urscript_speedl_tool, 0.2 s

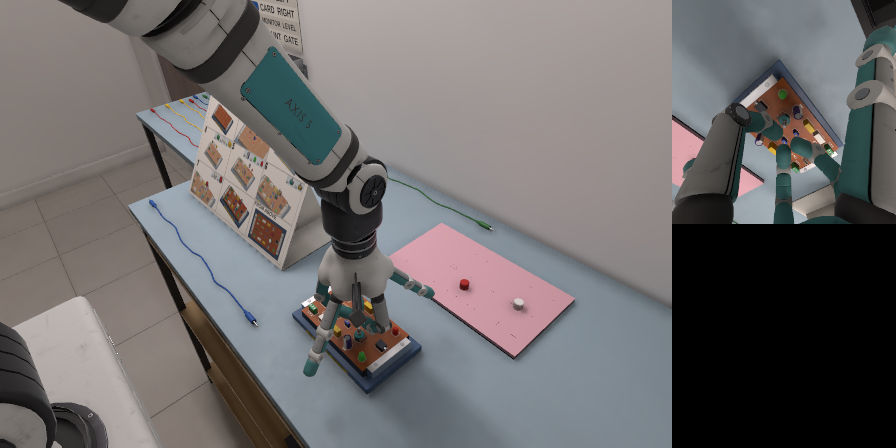R -2 525 437, 0 100 0, -58 0 81, 15, tips 0 -16 132, 111 -36 131, 9 12 132, -9 12 132, -112 -36 130. Base. Camera 1403, -4 61 79, 100 7 0

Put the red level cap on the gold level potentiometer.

speedl(in_tool([0.000, 0.000, 0.000, 0.00, 0.00, 0.00]), a=5)
rq_move(229)
set_thumb([0.000, 0.000, 0.000])
set_index([0.011, -0.002, -0.010])
set_middle([0.000, 0.000, 0.000])
set_ring([0.000, 0.000, 0.000])
set_little([0.000, 0.000, 0.000])
set_base([0.000, 0.000, 0.00])
